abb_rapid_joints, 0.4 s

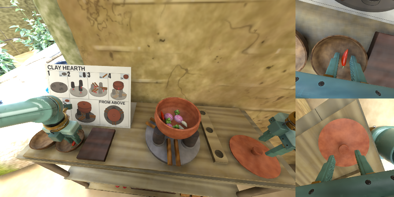R joints 119 87 -109 121 -124 106 -74, 398 -414 903, 1 1 -100, -96 27 -1, 48. L joints 106 78 -110 126 108 -92 75, 391 354 832, -1 1 -100, -2 -100 -1, 25. Torso joints 241. Base. Head 5 41. Camera 193 7 1282, 75 6 -66, 8 -100 0
T_ROB_R: MoveAbsJ [119.1,86.9,-108.8,121.1,-123.6,105.5,-74.0], vmax, fine, tool0;
T_ROB_R: g_MoveTo 47.7;
T_ROB_L: MoveAbsJ [105.8,78.3,-110.1,125.7,108.2,-91.7,74.6], vmax, fine, tool0;
T_ROB_L: g_MoveTo 25.5;
Set_torso [240.6];
Set_base [0.0,0.0,0.0];
Set_head [4.7,41.3];

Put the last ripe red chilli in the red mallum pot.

T_ROB_L: MoveAbsJ [105.7,78.5,-110.1,126.0,107.6,-91.4,74.7], vmax, fine, tool0;
T_ROB_L: g_MoveTo 7.5;
